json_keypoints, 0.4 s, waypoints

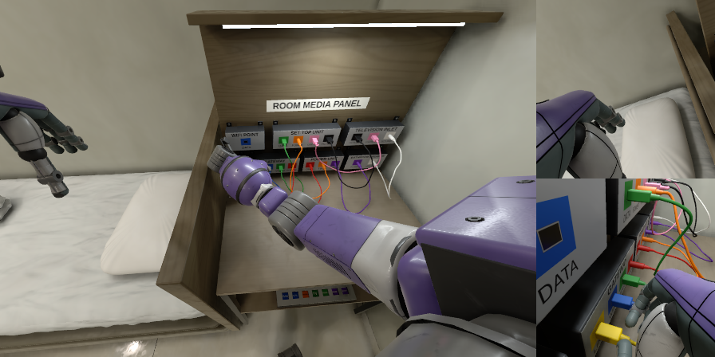R 619 -234 869, 46 -17 -87, -38 -92 -2, 8, tips 17 30 107, 18 63 108, 6 43 74, -10 40 66. L 468 152 1187, 0 0 -100, -100 0 0, 96, tips 15 12 123, 21 -106 124, 4 -106 125, -13 -107 122. Base. Head -27 46. Camera 130 -36 1377, 62 -31 -72, -45 -89 0
{"right": {"points": [564.7, -213.3, 973.6, 624.8, -220.9, 869.0, 614.2, -246.4, 868.5], "thumb": [17.3, 30.5, 106.7], "index": [18.0, 63.1, 108.1], "middle": [6.3, 43.0, 74.1], "ring": [-10.0, 40.0, 65.9]}, "left": {"points": [468.0, 152.7, 1306.9, 410.1, 152.5, 1186.8, 526.1, 152.5, 1186.9], "thumb": [15.1, 12.0, 123.1], "index": [21.1, -105.7, 124.2], "middle": [4.0, -106.2, 125.3], "ring": [-12.5, -106.9, 121.5]}, "base": [0.0, 0.0, 0.000], "head": [-0.467, 0.799]}

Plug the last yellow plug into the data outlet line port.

{"right": {"points": [563.0, -212.4, 979.6, 622.9, -220.3, 875.0, 612.5, -245.2, 874.5], "thumb": [17.9, 31.2, 106.6], "index": [18.0, 62.4, 108.0], "middle": [6.3, 43.2, 74.6], "ring": [-10.0, 40.0, 66.0]}, "left": {"points": [468.0, 152.8, 1307.4, 410.2, 152.5, 1187.3, 526.2, 152.5, 1187.4]}}
